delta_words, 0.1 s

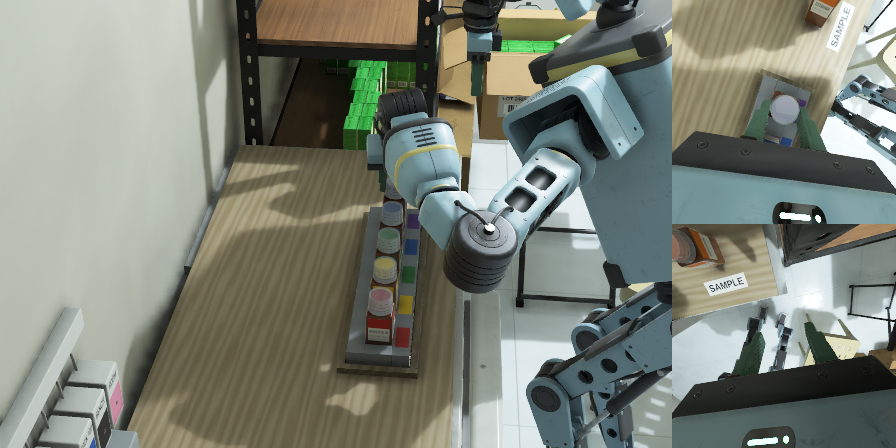R 281 922 1918, 1 100 0, 11 0 99, 56. L 101 972 1603, -1 92 40, 100 1 2, 37. Base. Camera 1102, 0 55 83, 100 1 0

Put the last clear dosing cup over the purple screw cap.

L down 3 tipaway 0 close 3 B500500500
